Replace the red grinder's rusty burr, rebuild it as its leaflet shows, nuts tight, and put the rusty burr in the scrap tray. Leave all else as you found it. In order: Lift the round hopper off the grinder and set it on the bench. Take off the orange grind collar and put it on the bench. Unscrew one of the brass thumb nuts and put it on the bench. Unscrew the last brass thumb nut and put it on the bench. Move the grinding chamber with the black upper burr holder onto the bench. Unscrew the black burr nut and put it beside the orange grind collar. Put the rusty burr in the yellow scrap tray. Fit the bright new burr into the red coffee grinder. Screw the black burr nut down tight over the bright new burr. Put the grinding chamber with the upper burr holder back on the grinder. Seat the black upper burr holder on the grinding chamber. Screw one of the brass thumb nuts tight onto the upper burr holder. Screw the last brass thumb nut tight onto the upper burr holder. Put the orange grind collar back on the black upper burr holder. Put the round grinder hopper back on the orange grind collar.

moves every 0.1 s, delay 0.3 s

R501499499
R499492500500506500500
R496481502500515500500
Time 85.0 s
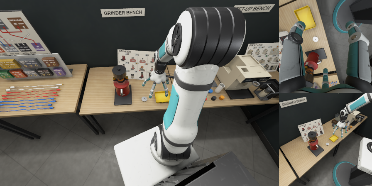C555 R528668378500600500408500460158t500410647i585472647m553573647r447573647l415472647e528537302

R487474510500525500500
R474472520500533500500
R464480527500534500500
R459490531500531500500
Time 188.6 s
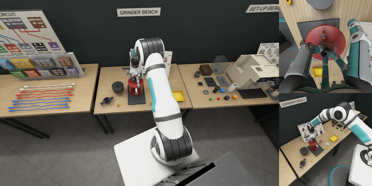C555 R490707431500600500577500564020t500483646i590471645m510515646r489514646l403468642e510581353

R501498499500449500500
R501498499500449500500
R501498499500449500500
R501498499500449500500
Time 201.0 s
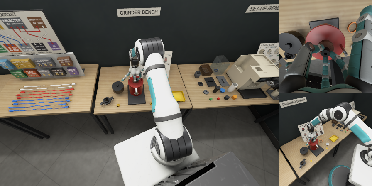C555 R490707431500600500558500418022t500481646i610464632m511515646r489515646l390464632e509581353

R501498499500449500500i495502503m496493496r505493496l505502504
R501498499500448500500i497501502
R501498499500448500500i494502504
R501498499499449500500
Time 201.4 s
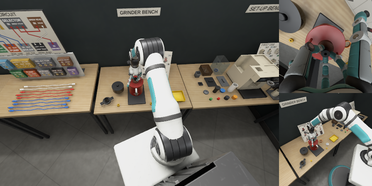C555 R490707431500600500598500478021t500482646i602467639m510515646r489515646l397467638e509581353

R500498499499449500500
R500498499500449501500
R501498499500448501500
R501498499500448500500
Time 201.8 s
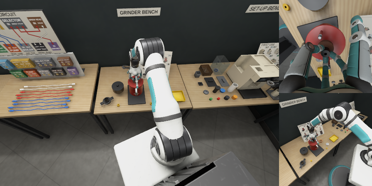C555 R490706431500600500585500553021t500482646i596469642m510515646r489515646l400468640e510581353

R501498499500449500500
R500498499500449500500
R501498499500449500500
R501498499500448500500
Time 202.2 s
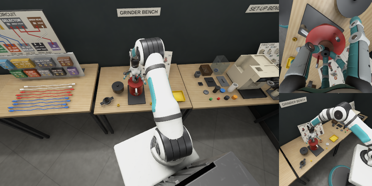C555 R490706431500600500523500597021t500482646i595469643m510515646r489515646l400468640e510581353

R501498499500448500500
R500498499500449500500
R500498499500449500500
R501498499500449500500
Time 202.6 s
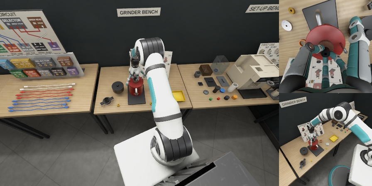C555 R490706431500600500448500585021t500482646i595469643m510515646r489515646l400468640e510581353

R501498499500448500500
R501498499500448500500
R501498499500449500500
R501498499500449500500
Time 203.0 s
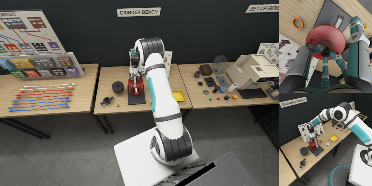C555 R490706431500600500403500525021t500482646i595469643m510515646r489515646l400468640e510581353

R500498499500449500500
R500498499500460501500
R501498499500480501500
R501498499500495500500
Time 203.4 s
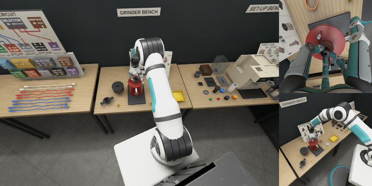C555 R490706431500600500413500450021t500482646i595469643m510515646r489515646l400468640e510581353

hold
hold
hold
hold
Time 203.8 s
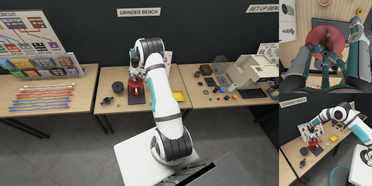C555 R490706431500600500430500428021t500482646i595469643m510515646r489515646l400468640e510581353

R500498499
hold
hold
R500498499500499500500t500505498m498496499r503496498
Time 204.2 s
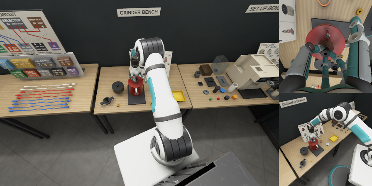C555 R490706431500600500430500429021t500482646i595469643m510515646r489515646l400468640e510581353

R500498499500498500500t500499500m499500500r500499500
R500499499500503500500m500501500r500501500
R501500499500512500500m501501499r500501499
R501501499500528500500t500500499r499501499
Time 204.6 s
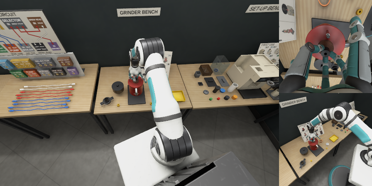C555 R490706431500600500431500428022t500481647i595469643m511515646r489515646l400468640e509581353

R501501499500543500500t500499500m501501500r499501500
R501500499500550500500t500495499i501500499m503504500r497504500l499500499
R501500499501551500500t500495500i509497494m503504501l494498495
R501499499500552500500i511496492l495498496
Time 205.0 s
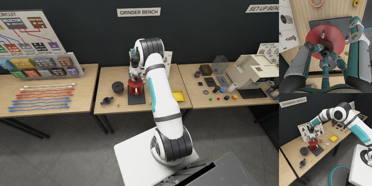C555 R490707431500600500412500452024t500480646i595469643m511516646r488516646l400468640e509581353

R500499499500552500500i511496492r499502501l488496490
R501499499500551500500i510497492m501501500
R501499499500551500500i507498494l492497493
R500499501500552500500i505499496m499505501l493498494
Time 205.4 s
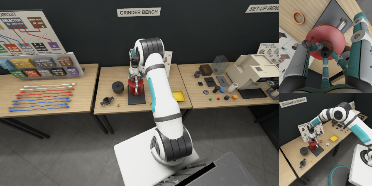C555 R490707431500600500404500527033t500475646i603466637m514520646r486520646l398467639e509581353

R500500500500551500500l496499496
R501499499500551500500i502499498l497499497
R501498499500551500500m499500500r500498500
R501499499500551500500t500504498i499500500m498497498r502496498l501500501
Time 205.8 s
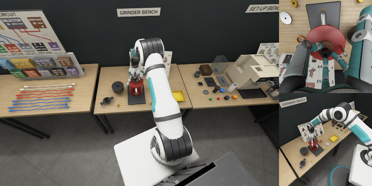C555 R490707431500600500450500587035t500474646i611464631m515520646r485521647l389464631e509581353

R501499499500551500500t500502500i500500499m499499500r501499500l499500499
R501499499500552500500t500502499i500501500m499498499r502498499l501500500
R501499499500552500500t500505498i497501503m497496498r503496498l504501503
R500499499501551500500t500499501i501500500m500500501r499501501l499500499
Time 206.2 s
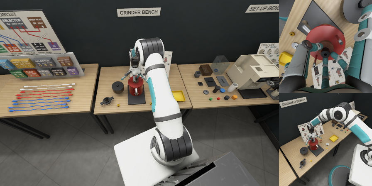C555 R490707431500600500524500597031t500476645i611464630m514519646r486519646l388464630e509581353

R500499499501551500500r498502501
R501499499500551500500l497499498
R501499499500551500500
R501499499500551500500
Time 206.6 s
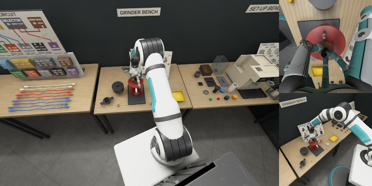C555 R490707431500600500586500552028t500478645i612464630m513518646r487518646l389464631e509581353

R501499499500551500500
R501499499500551500500
R501499499500551500500
R501499499500551500500t500501500m499500500r501500500
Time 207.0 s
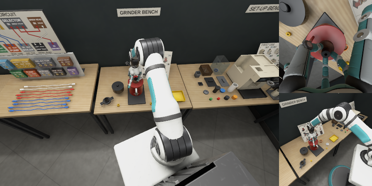C555 R490707431500600500599500487032t500476647i613464629m514519647r486519647l387463629e509581353

R501499499500538500500t500504500m497497500r503497500
R500499499500520500500t500505500m497496500r503496500
Rt500505500m497496500r503496500
R501499500501499500500t500505500m497496500r503495500
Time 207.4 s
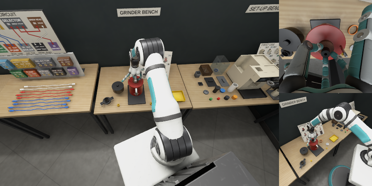C555 R490707431500600500556500417031t500477647i613464629m513518647r486519647l387463629e509581353

R501499500501494500500t500501499m499498499r500499499
R501499499500490500500t500504498i499500501m498496497r502498498l501500501
R500500499500477500500t500507496i496501504m496493496r504496497l504501504
R500499499500461500500t500508496i492502506m496493496r504496497l507502506
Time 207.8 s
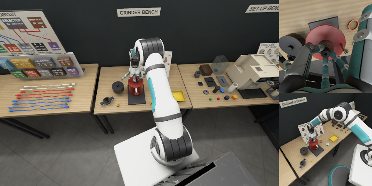C555 R490707431500600500549500413022t500481647i613464629m511516648r489515647l387463629e509581353

R501499499500451500500i493502506r504495497l507503506
R501499499500449500500t500508496i494502505m496492496r505495497l506502505
R501498499500449500500t500509495i494502505m495491495r505494496l506502505
R500498499500448500500i494502505m495490495l506502505
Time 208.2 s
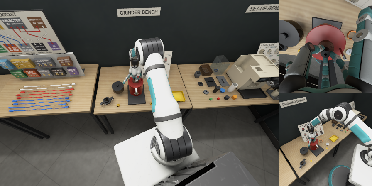C555 R490707431500600500581500441021t500482646i607465634m510516647r489515646l392465633e509581353

R500499500500448501500i496501503
R500498500500449501500
R500498499500449500500r506494496
R500499499500448500500
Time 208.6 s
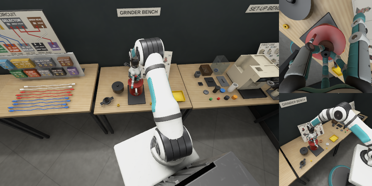C555 R490707431500600500599500515020t500483646i601467640m510515647r489515646l399467639e509581353

R500498499500448500500
R500498499500449500500
R500499499500449500500
R500498499500449500500
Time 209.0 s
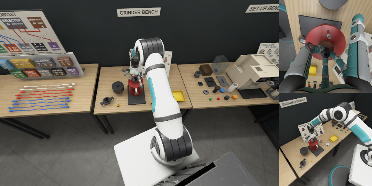C555 R490707431500600500560500580020t500483646i600467640m510515647r489514646l400468640e509581353

R500498499500449500500
R500499499500448500500
R500498499500448500500
R500498499500449500500
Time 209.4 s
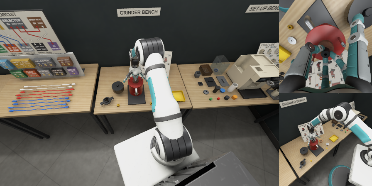C555 R490707431500600500487500599020t500482646i600467640m510515647r489514646l400468640e509581353

R500499499499449500500
R500498499500449500500m496491495r507495496
R500498498500448500500
R501499498500448500500
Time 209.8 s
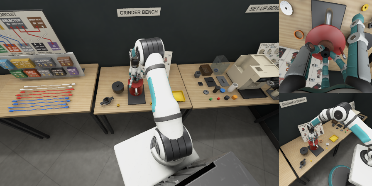C555 R490707431500600500421500561020t500482646i600467640m510515647r489514646l400468640e509581353

R501499499500449500500
R501499499500449500500
R501499499500449500500t500510495r505495497
R501498499500449500500
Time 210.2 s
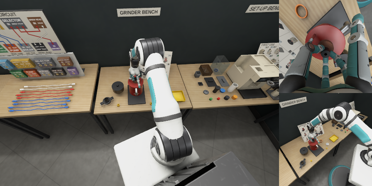C555 R490707431500600500401500488020t500482646i600467640m511514647r490514646l400468640e509581353

R501497499500449500500
R501496499500453500500
R501497499500472500500
R500498499500491500500m493491494r504495497
